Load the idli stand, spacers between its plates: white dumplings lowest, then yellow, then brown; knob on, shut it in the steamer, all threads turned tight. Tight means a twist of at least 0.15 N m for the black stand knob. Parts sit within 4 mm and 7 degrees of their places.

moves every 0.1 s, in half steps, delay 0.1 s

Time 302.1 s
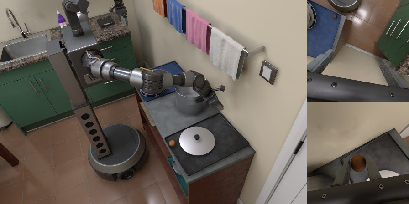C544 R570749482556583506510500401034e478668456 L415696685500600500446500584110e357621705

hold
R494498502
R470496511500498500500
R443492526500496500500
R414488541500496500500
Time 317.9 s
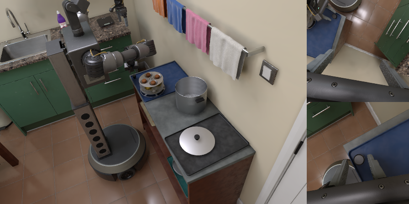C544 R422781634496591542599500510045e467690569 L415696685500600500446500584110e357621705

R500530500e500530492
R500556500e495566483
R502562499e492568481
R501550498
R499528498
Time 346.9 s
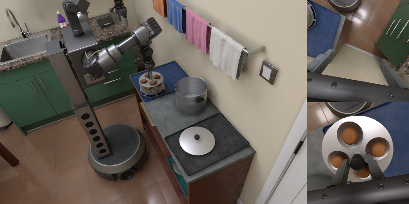C544 R462763591500600500469500595041e478648551 L415696685500600500446500584110e357621705

hold
R500500500500500500460
R500500500500500500460
R500500500500500500462
hold
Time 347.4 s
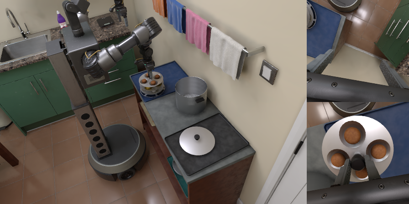C544 R462763590500600500464500593031e478648551 L415696685500600500446500584110e357621705

R500500500500502500500
R500500500500528500500
R500500500500568500500
R500500500500596500500
R500500500500604500500
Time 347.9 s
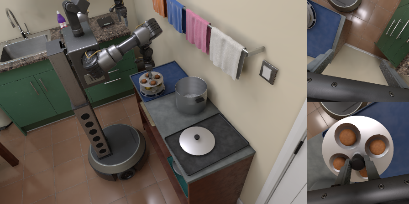C544 R462763590500600500496500600031e479649550 L415696685500600500446500584110e357621705

R500500500500604500500e510516491
R500500500500606500500
R500500500500604500500
R500500500500604500500
R500500500500606500500e506514492
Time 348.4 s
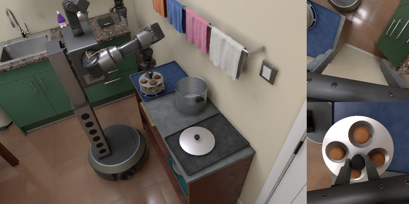C544 R462763590500600500579500561031e482654547 L415696685500600500446500584110e357621705

R500500500500604500500
R500500500500604500500
R500500500500604500500
R500500500500604500500
R500500500500606500500
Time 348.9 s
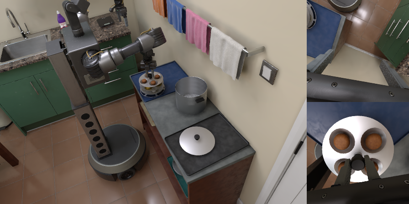C544 R462763590500600500596500471031e484659544 L415696685500600500446500584110e357621705

R500500500500606500500e505516494
R500500500500606500500
R500500500500606500500
R500500500500604500500
R500500500500604500500
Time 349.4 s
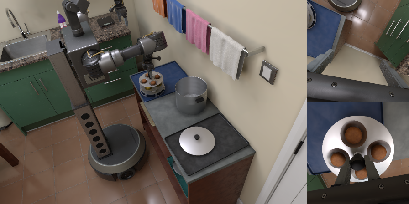C544 R462763590500600500531500405031e485664542 L415696685500600500446500584110e357621705

R498500501500606500500e501516498
R498500501500604500500
R498500501500604500500e500508500
R498500501500606500500e497494505
R500500500500606500500
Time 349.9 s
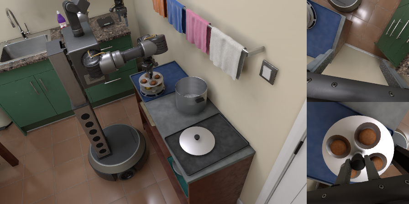C544 R462763590500600500433500426031e486668541 L415696685500600500446500584110e357621705

R500500500500606500500e501508498
R498500501500604500500e497492505
R498500501500604500500e496488507
R498500501500606500500
R500500500500606500500
